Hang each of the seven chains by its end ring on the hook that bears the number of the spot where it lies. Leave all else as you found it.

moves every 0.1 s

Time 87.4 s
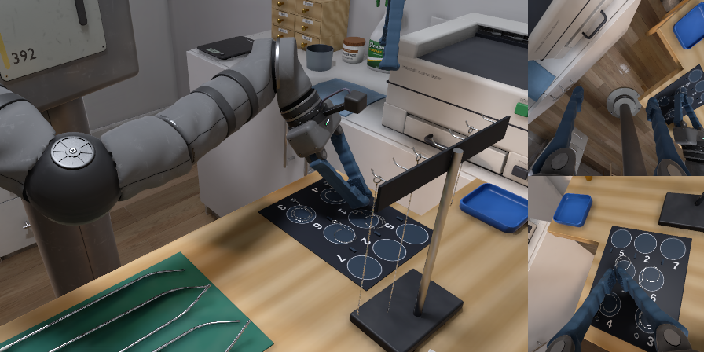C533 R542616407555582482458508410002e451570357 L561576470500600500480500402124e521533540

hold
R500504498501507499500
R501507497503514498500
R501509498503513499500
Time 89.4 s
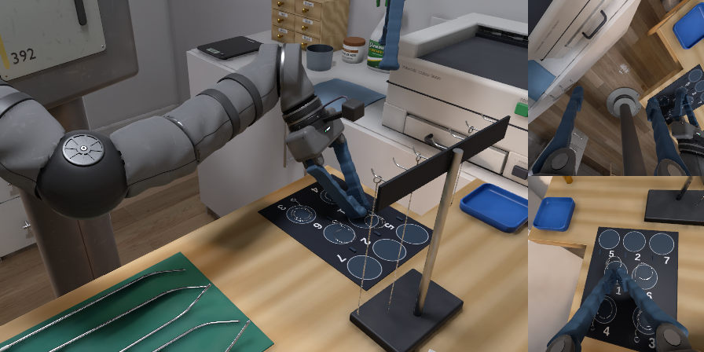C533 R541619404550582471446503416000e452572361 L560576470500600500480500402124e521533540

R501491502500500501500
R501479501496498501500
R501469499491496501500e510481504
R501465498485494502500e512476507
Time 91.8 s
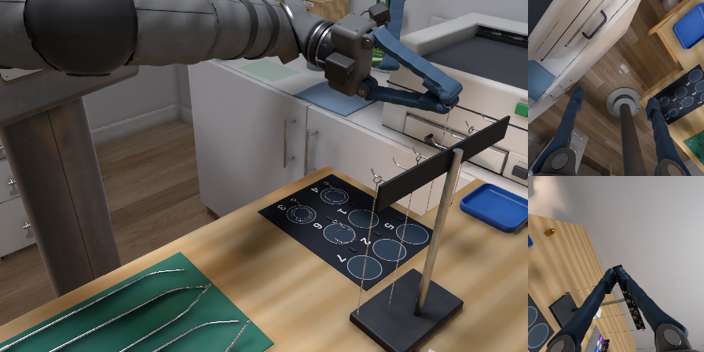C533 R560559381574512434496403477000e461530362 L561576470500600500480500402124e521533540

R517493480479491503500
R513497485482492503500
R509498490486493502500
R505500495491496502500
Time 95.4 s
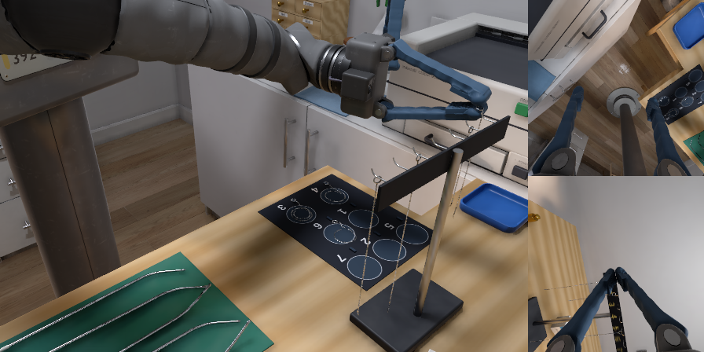C533 R565558375580500440501400500000e459525358 L561576470500600500480500402124e521533540

R501501498
R501502497
hold
R500503498
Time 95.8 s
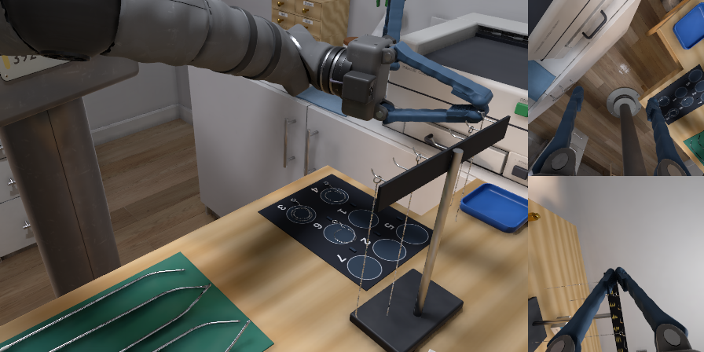C533 R565558374580501440501400500000e459525358 L561576470500600500480500402124e521533540

R500503498
R500503499
hold
R500501500
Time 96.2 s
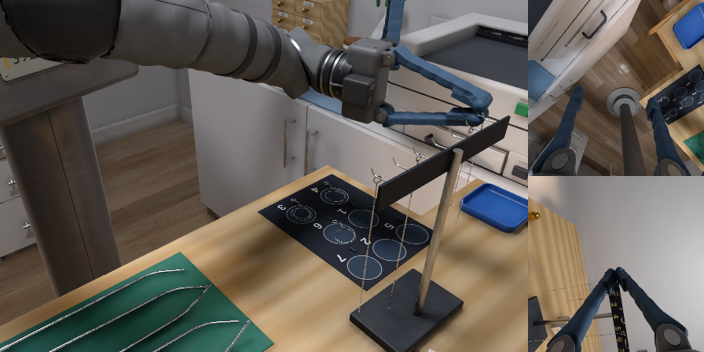C533 R565559374580500440501400500000e459526358 L561576470500600500480500402124e521533540

hold
hold
hold
hold
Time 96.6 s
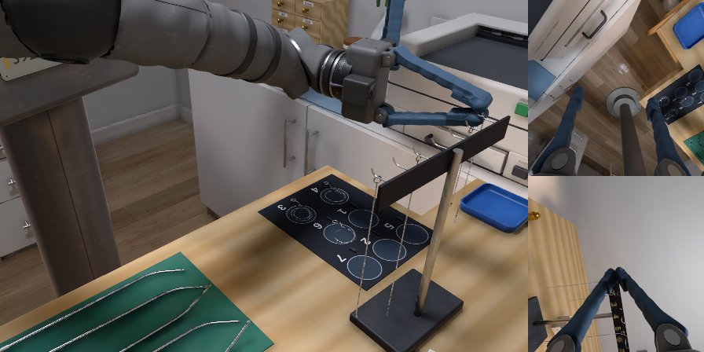C533 R565559374580500440501400500000e459526358 L561576470500600500480500402124e521533540

hold
hold
hold
hold
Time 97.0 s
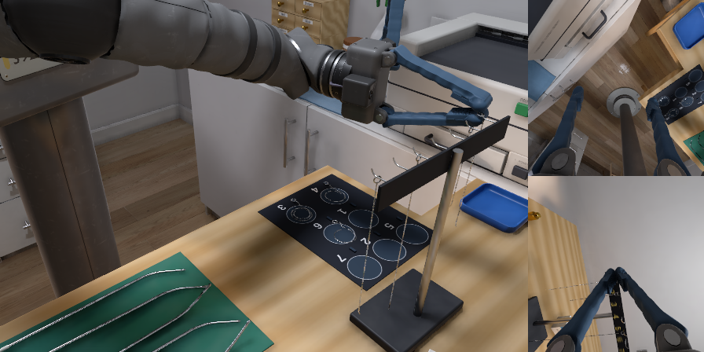C533 R565559374580500440501400500000e459526358 L561576470500600500480500402124e521533540

hold
hold
hold
hold
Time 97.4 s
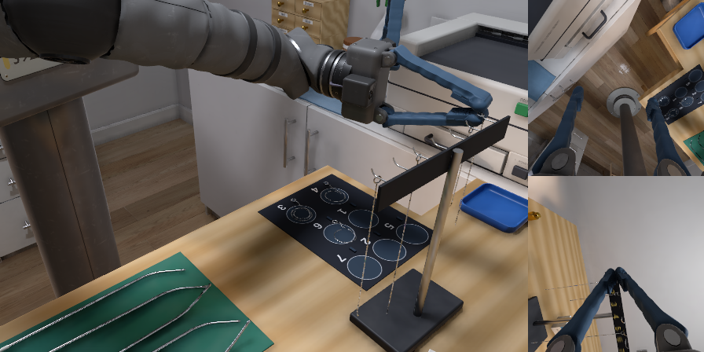C533 R565559374580500440501400500000e459526358 L561576470500600500480500402124e521533540

hold
hold
hold
hold
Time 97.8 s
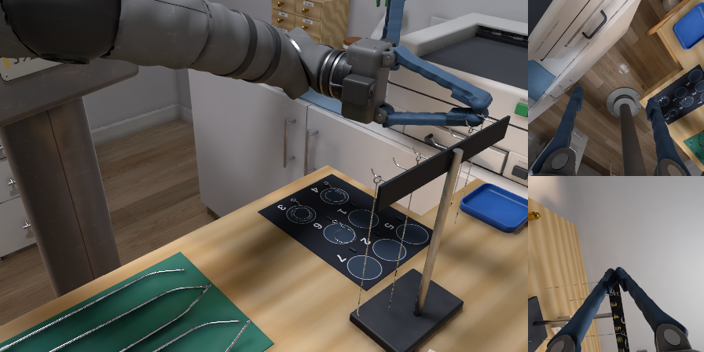C533 R565559374580500440501400500000e459526358 L561576470500600500480500402124e521533540

hold
hold
hold
hold
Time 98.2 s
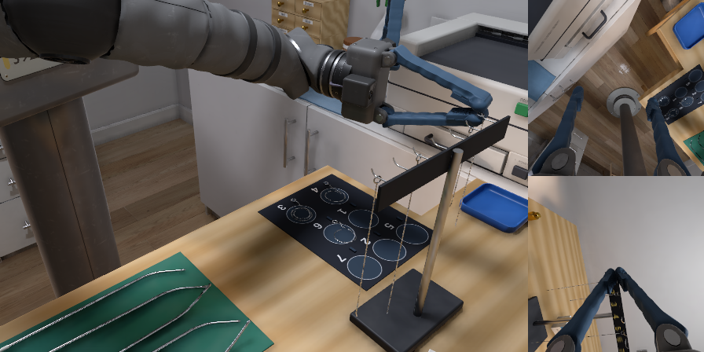C533 R565559374580500440501400500000e459526358 L561576470500600500480500402124e521533540

hold
hold
hold
hold
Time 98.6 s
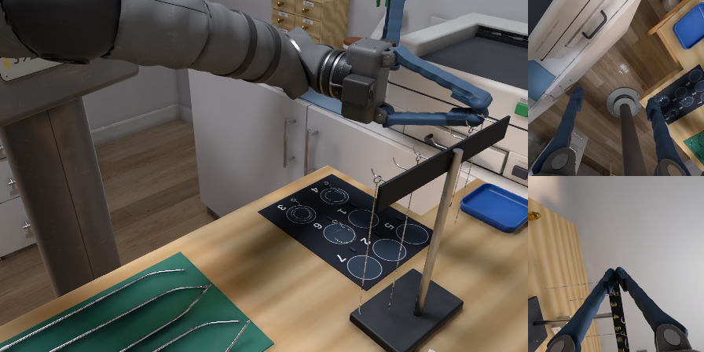C533 R565559374580500440501400500000e459526358 L561576470500600500480500402124e521533540

hold
hold
hold
R500500500500500500507
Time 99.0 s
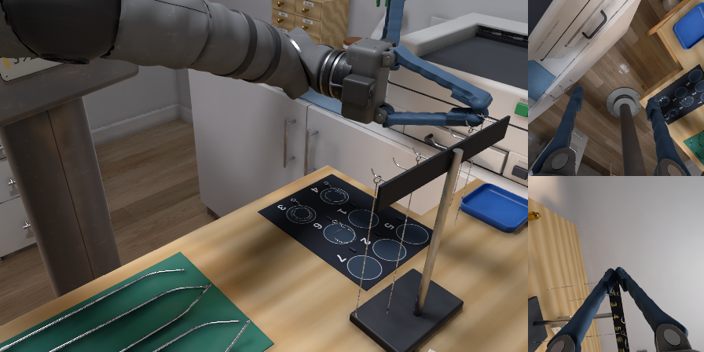C533 R565559374580500440501400500000e459526358 L561576470500600500480500402124e521533540

hold
hold
hold
hold
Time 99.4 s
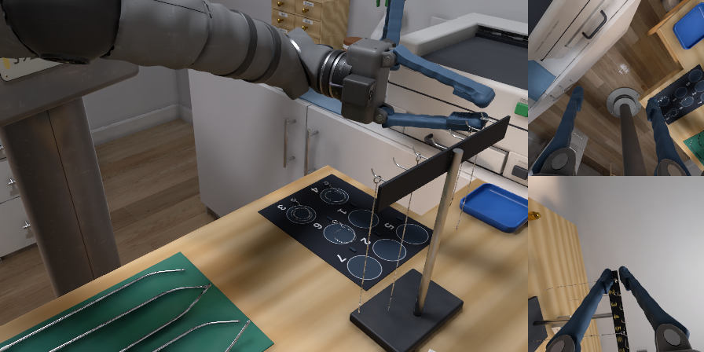C533 R565559374580500440501400500013e459526358 L561576470500600500480500402124e521533540

hold
R500500500
R500502500
R500503501
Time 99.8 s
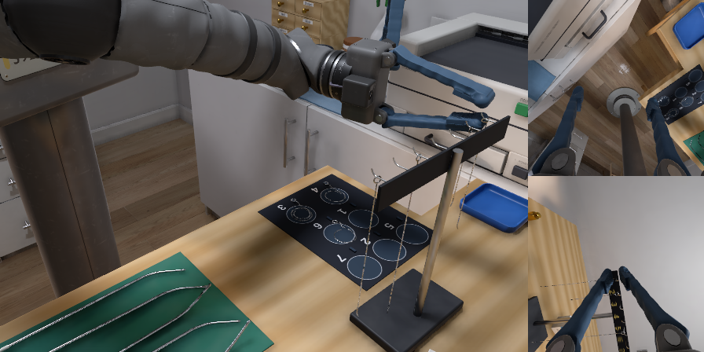C533 R565559374580500440501400500013e459526358 L561576470500600500480500402124e521533540

R499507503
R498509505e502503503
R496511508
R494510510
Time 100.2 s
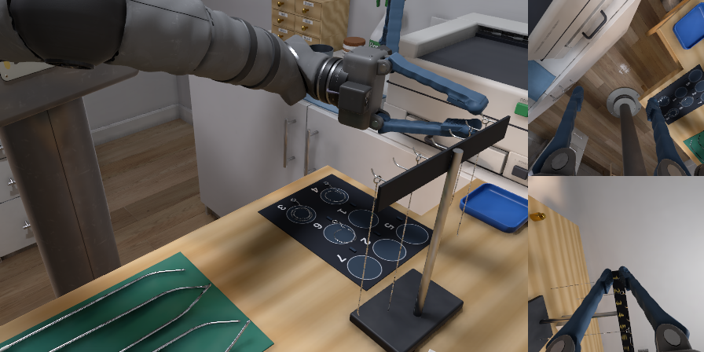C533 R564563376580500440501400500013e459527359 L561576470500600500480500402124e521533540

R492509514
R492507515
R494505512
hold
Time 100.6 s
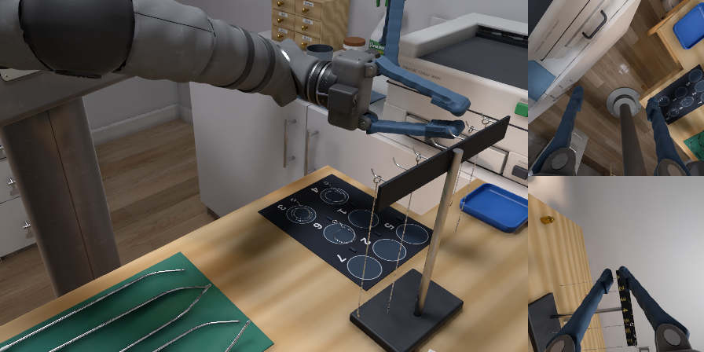C533 R562565380580500440501400500013e460530361 L561576470500600500480500402124e521533540

hold
hold
hold
hold
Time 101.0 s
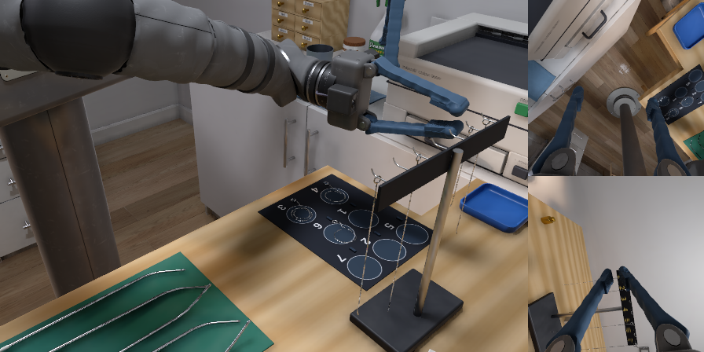C533 R562565380580500440501400500013e460531361 L561576470500600500480500402124e521533540

hold
hold
hold
hold
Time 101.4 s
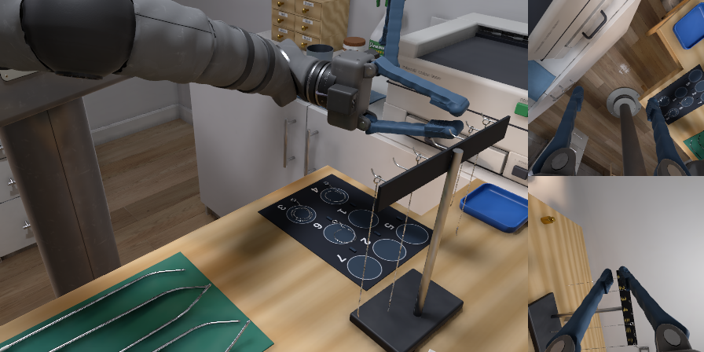C533 R562565380580500440501400500013e460531361 L561576470500600500480500402124e521533540

hold
hold
hold
hold
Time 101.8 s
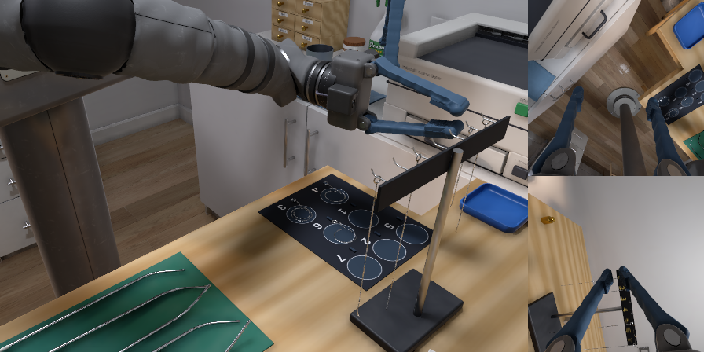C533 R562565380580500440501400500013e460531361 L561576470500600500480500402124e521533540

hold
hold
hold
hold
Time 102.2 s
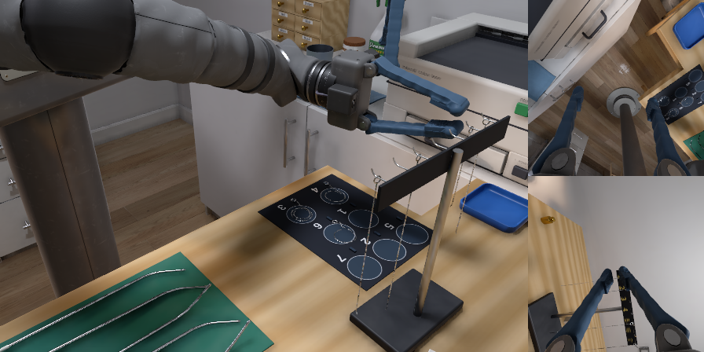C533 R562565380580500440501400500013e460531361 L561576470500600500480500402124e521533540

hold
R500500501503499499493
R499501501506498499500
R498502502511497498500
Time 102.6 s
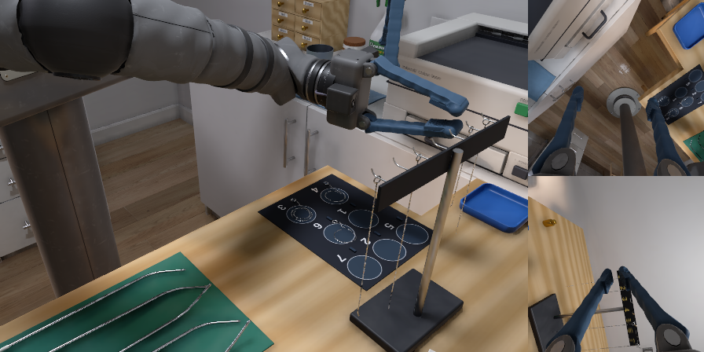C533 R561565381581502441500400496013e460531360 L561576470500600500480500402124e521533540

R497503503513497498500e496496490
R496503505515497498500
R495504506515497498500
R494505506515498499500
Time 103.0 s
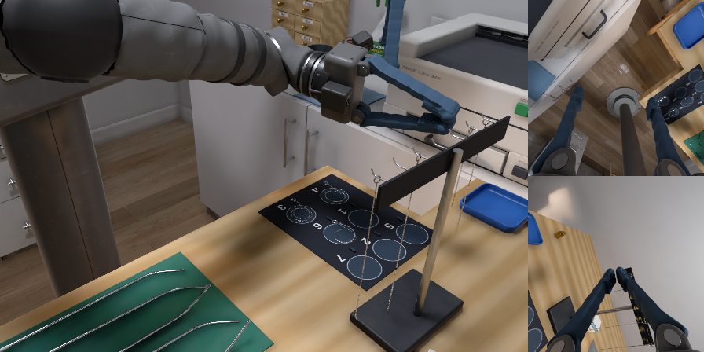C533 R560566382583511446498402478002e458530356 L561576470500600500480500402124e521533540

R493507507515498499500
R492507509516498500500
R490509509516498500500
R488510509515499501500e495504490
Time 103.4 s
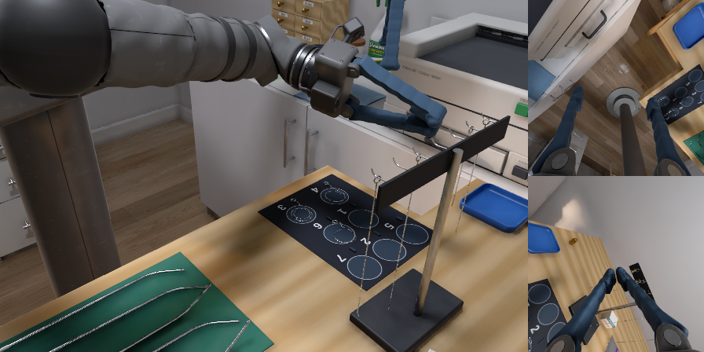C533 R557569385584521451499408460002e457531352 L561576470500600500480500402124e521533540

R487512510515500501500e496505492
R486512511515501501500
R486513510515502501500
R485515510515502502500
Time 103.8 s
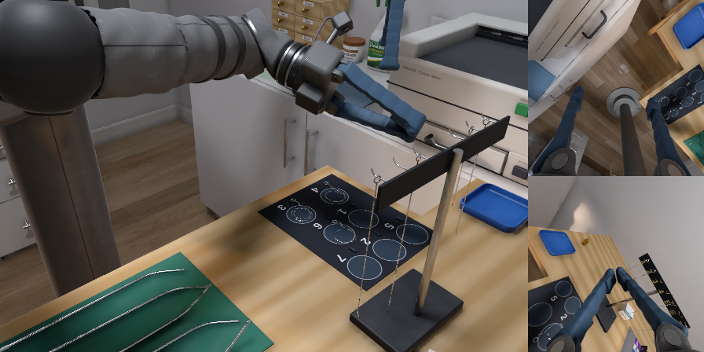C533 R552573389583531454500417444002e455534349 L561576470500600500480500402124e521533540

R485517510515503502500
R485518511515504502500
R485518510515505502500
R486518509515506502500e499513500
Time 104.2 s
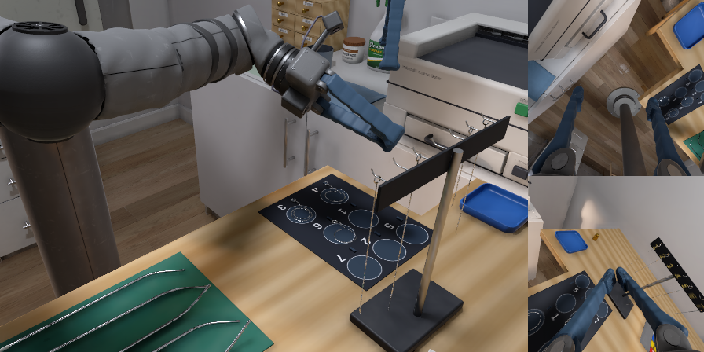C533 R546580392580541457499429429002e455540348 L561576470500600500480500402124e521533540

R486519508515507503500
R486520508515508503500
R486521509515508503500
R487521508515509502500
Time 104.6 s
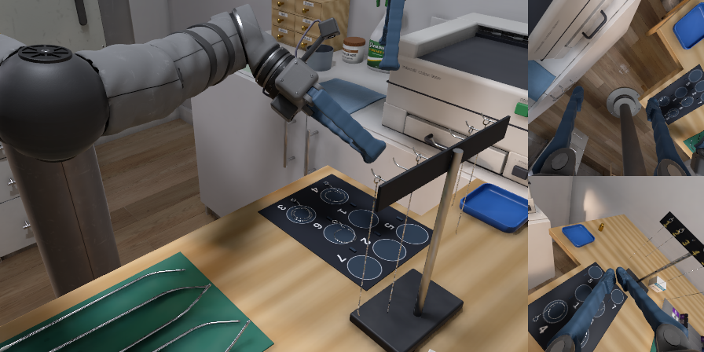C533 R541587395575552459494443418002e454545348 L561576470500600500480500402124e521533540

R488521507515510502500
R489522506516512502500
R490522506515512502500
R491524506515513502500
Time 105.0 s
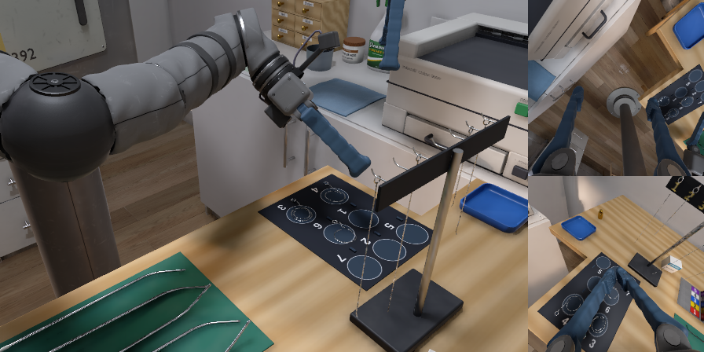C533 R537594397567562459483460410002e454552350 L561576470500600500480500402124e521533540

R491524505515514501500e500515507
R492524504515515501500
R492524504515515501500
R494524503515515500500
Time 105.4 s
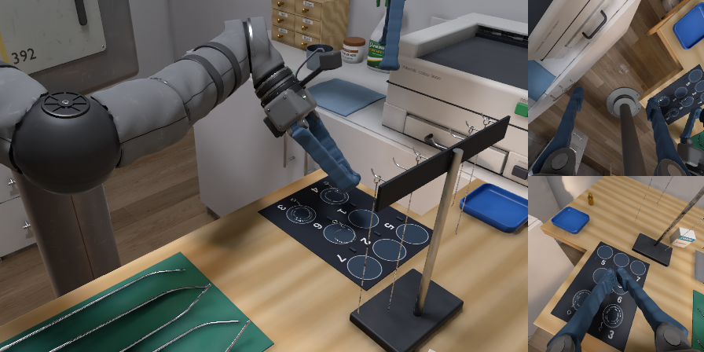C533 R534603399559570460467476409002e454557352 L561576470500600500480500402124e521533540

R495524503516516500500
R496523502516516499500
R496522502516517499500
R497519502515517498500
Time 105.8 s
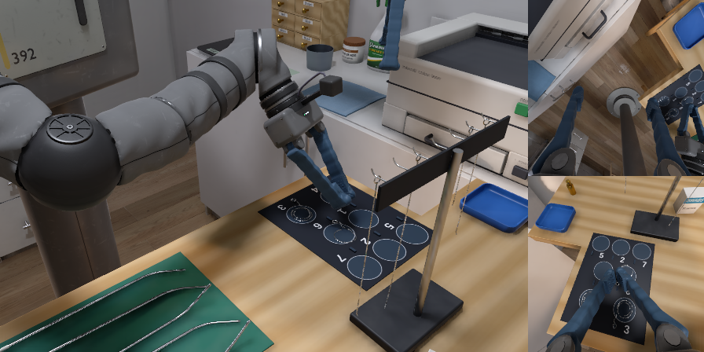C533 R533610399553577463451492413002e453564354 L561576470500600500480500402124e521533540

R498515502515517498500
R499512501513515498500
R500508500510512498500
R500505500506507499500
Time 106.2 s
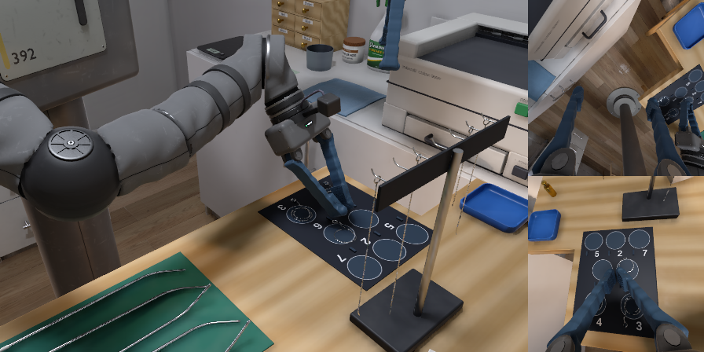C533 R533615400547582466434507425002e452568355 L561576470500600500480500402124e521533540

hold
hold
hold
hold
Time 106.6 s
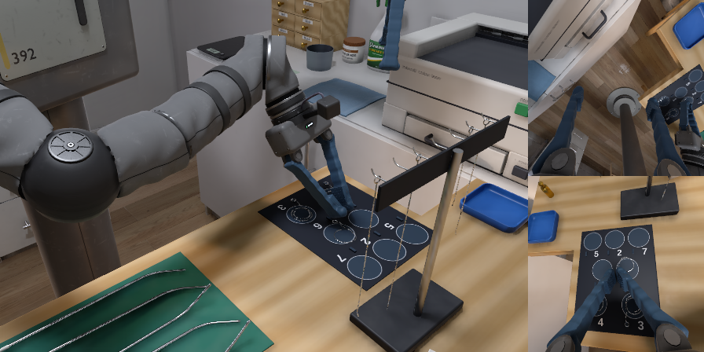C533 R533615400547582467433508426002e451568355 L561576470500600500480500402124e521533540

hold
hold
hold
hold
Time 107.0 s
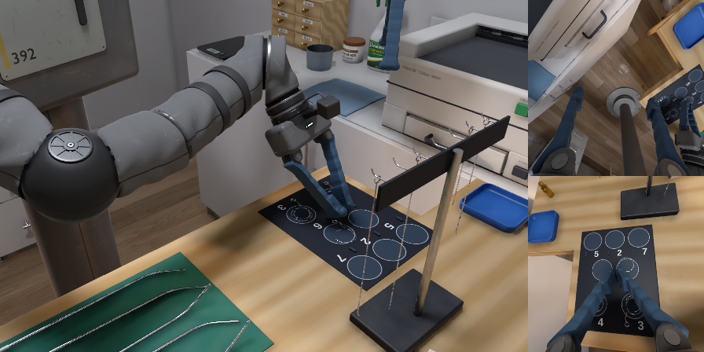C533 R533615400547582467433508426002e451568355 L561576470500600500480500402124e521533540

hold
hold
hold
hold
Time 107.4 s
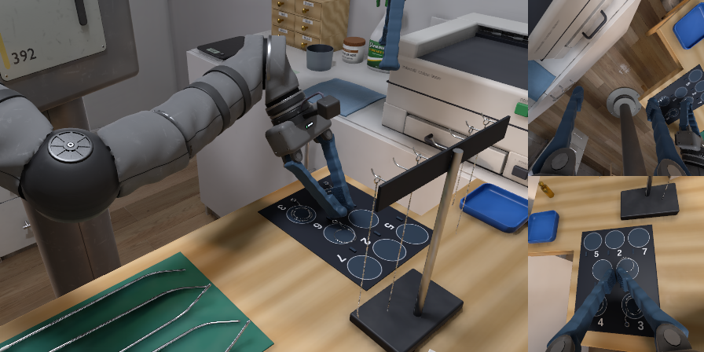C533 R533615400547582467433508426002e451568355 L561576470500600500480500402124e521533540

hold
hold
hold
R500501500
R501505500501496498500
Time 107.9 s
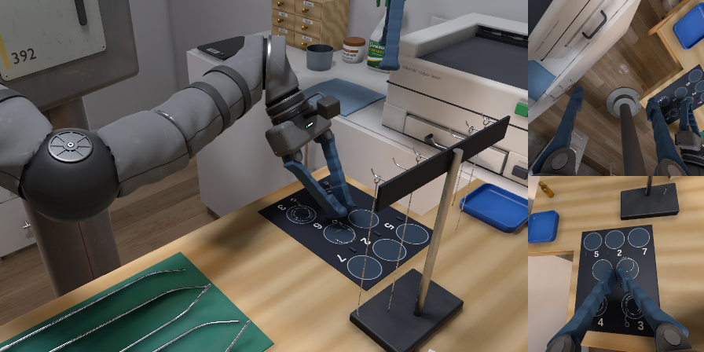C533 R533615400547582467433508426002e451568355 L561576470500600500480500402124e521533540

R501509501502493497500
R501509500
R500507500
R499505499
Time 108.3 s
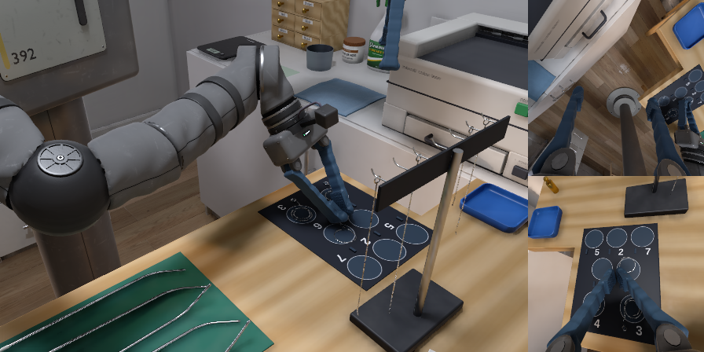C533 R533618400551581471438511422002e449570353 L561576470500600500480500402124e521533540

R498503498500499500500
R497502496499499501500
R496503495497500503500
R496503494496500504500
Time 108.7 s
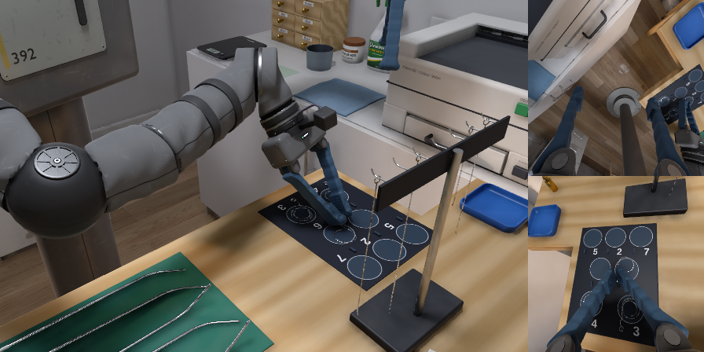C533 R532619399550581471439510421002e449570352 L561576470500600500480500402124e521533540

R497503495496500504500
hold
R498502497
hold
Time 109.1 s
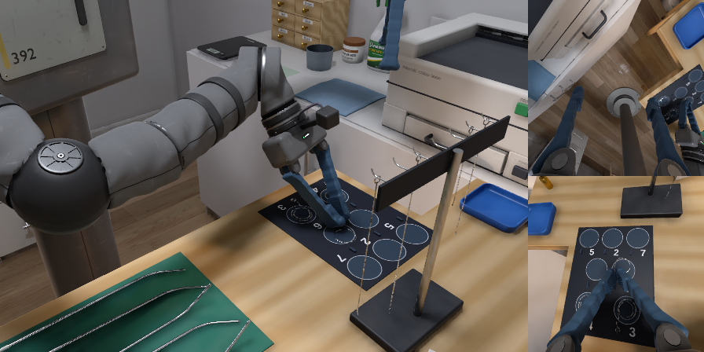C533 R532619398548582468439505421000e449570353 L561576470500600500480500402124e521533540

hold
hold
R500497500
R499490500499500500500
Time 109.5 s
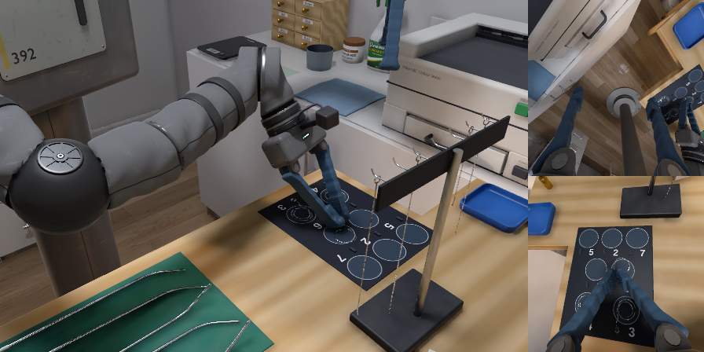C533 R531619398548582468439505421000e449570352 L561576470500600500480500402124e521533540

R500480499496499501500
R500471498492497501500e510479502
R500466496486494503500
R499465495482492503500
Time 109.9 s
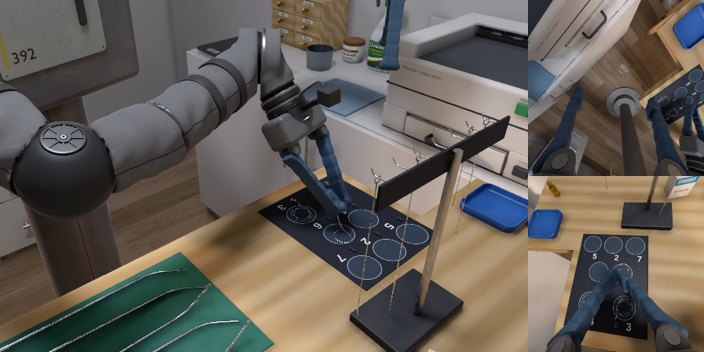C533 R531612397548580464440500420000e452564353 L561576470500600500480500402124e521533540

R498465493480491504500
R498465491480491504500
R498466489480491504500
R498466487479491504500
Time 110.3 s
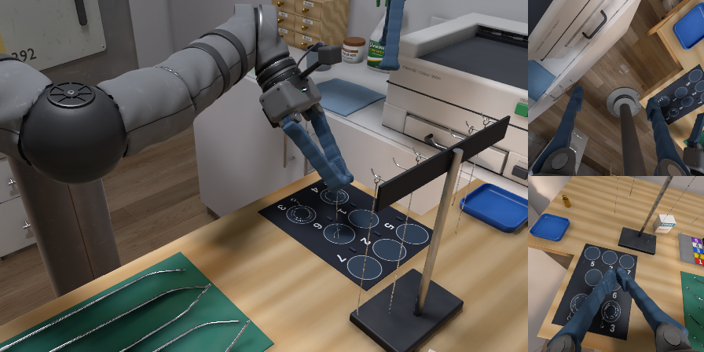C533 R531598394550571450451475416000e456555355 L561576470500600500480500402124e521533540

R497467486479491504500
R497467485479491504500e505466499
R497468484480491504500e504458497
R497469482480491504500e502453496
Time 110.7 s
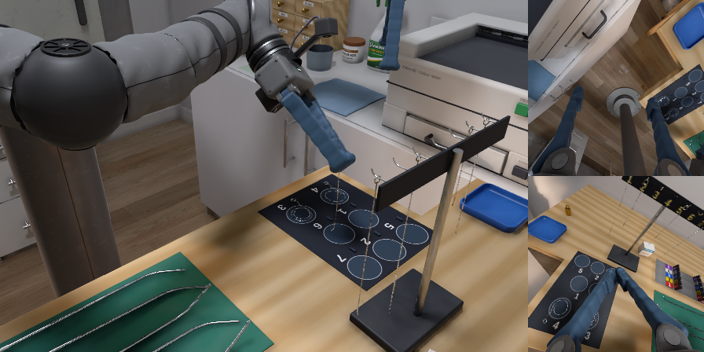C533 R530586389554559440463452420000e457543354 L561576470500600500480500402124e521533540

R497470480480492504500e499454496
R497471478479492504500e497463494
R497472477479492504500e495472491
R497473476480491505500e493474489
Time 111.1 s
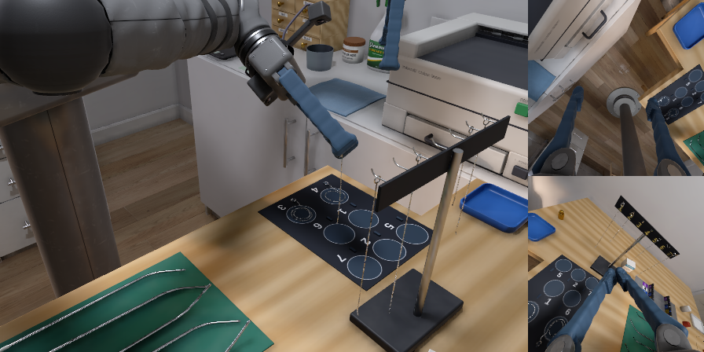C533 R529576381559544432473432432000e456529351 L561576470500600500480500402124e521533540

R498474476480491504500e491472488
R499475474480491504500e489476486
R500477473480491504500
R500479471480492504500
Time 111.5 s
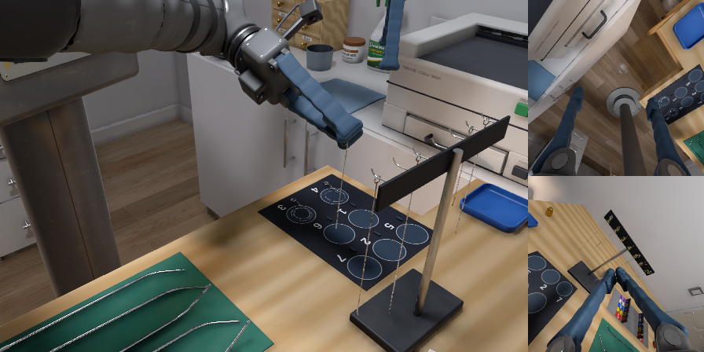C533 R528567372565530430484416448000e453521346 L561576470500600500480500402124e521533540

R502481471480492504500
R503482470479491504500
R506485469479491504500
R507488469479490504500e481493477
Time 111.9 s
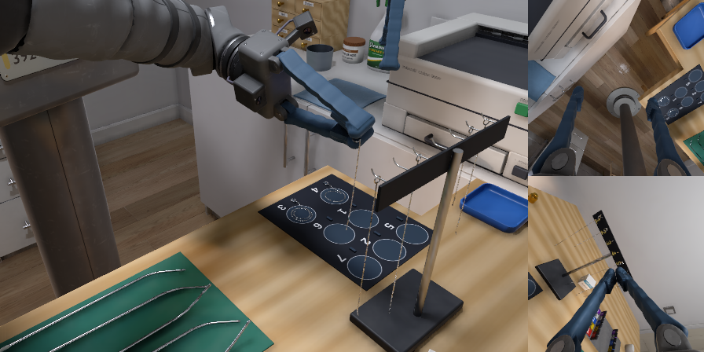C533 R529560362571516432492405470000e447518338 L561576470500600500480500402124e521533540

R510491472480491503500
R511494476480491503500
R510497483483492503500
R507498489486493503500
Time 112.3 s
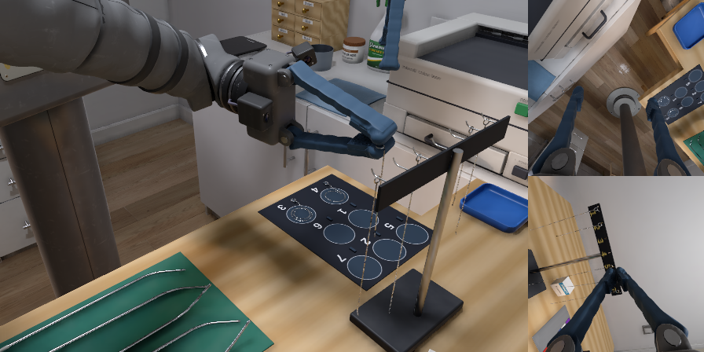C533 R533558354577504437497400491000e442515333 L561576470500600500480500402124e521533540

hold
R501500498
hold
hold
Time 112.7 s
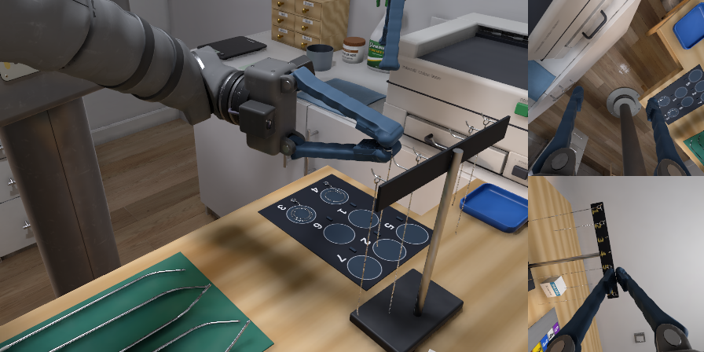C533 R534558352580500440500400500000e441513332 L561576470500600500480500402124e521533540

hold
hold
hold
hold
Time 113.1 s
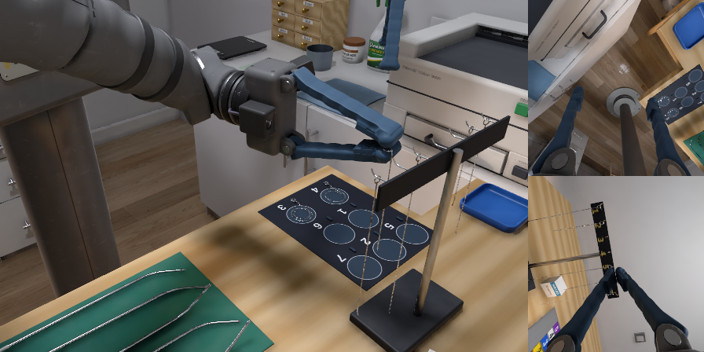C533 R534558352580500440500400500000e441513332 L561576470500600500480500402124e521533540

hold
hold
hold
hold
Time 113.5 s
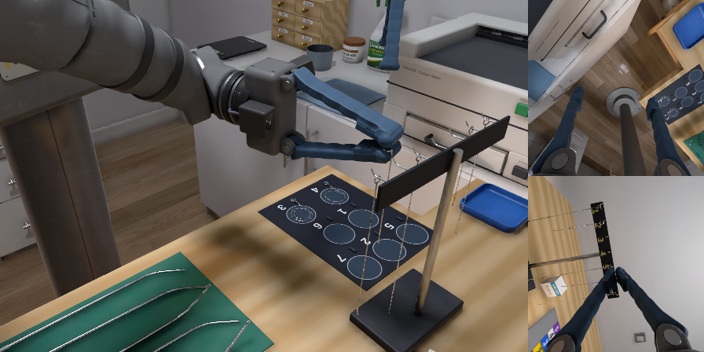C533 R534558352580500440500400500000e441513332 L561576470500600500480500402124e521533540

hold
hold
hold
hold
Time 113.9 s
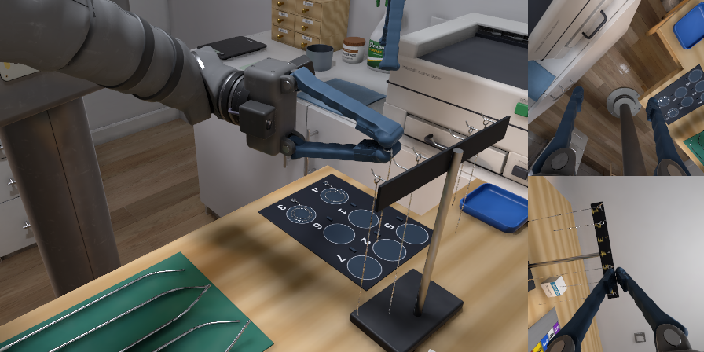C533 R534558352580500440500400500000e441513332 L561576470500600500480500402124e521533540

hold
hold
hold
hold
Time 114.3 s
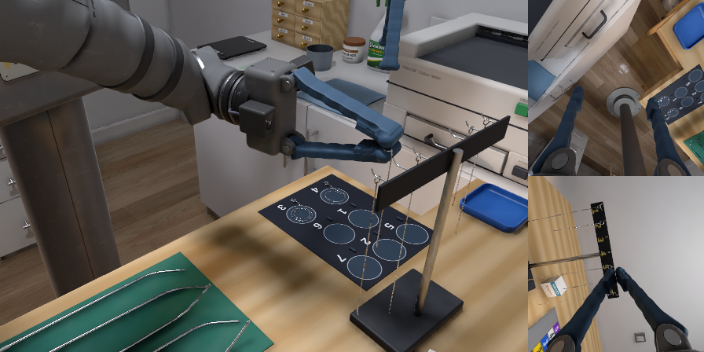C533 R534558352580500440500400500000e441513332 L561576470500600500480500402124e521533540

hold
hold
hold
hold
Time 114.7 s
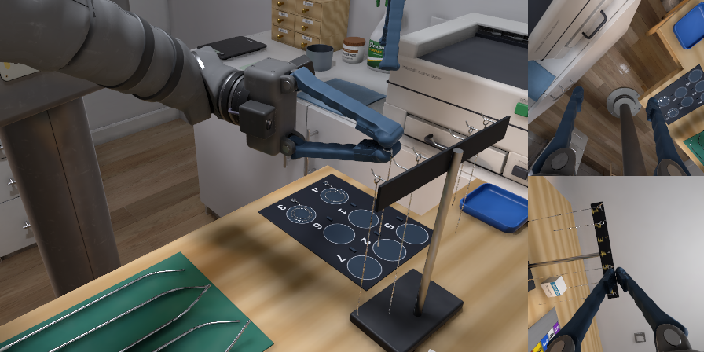C533 R534558352580500440500400500000e441513332 L561576470500600500480500402124e521533540

hold
hold
hold
hold
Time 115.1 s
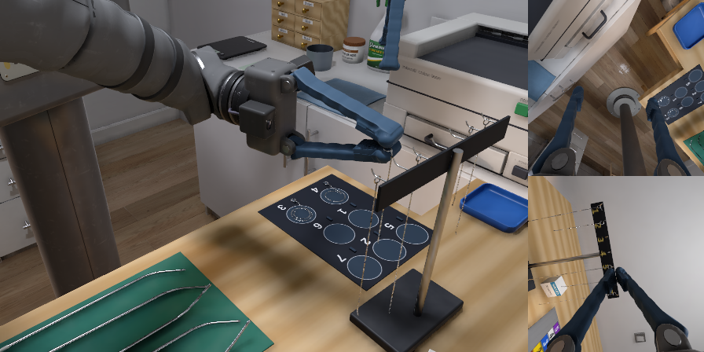C533 R534558352580500440500400500000e441513332 L561576470500600500480500402124e521533540

hold
hold
R501500498
R502500496499500501500
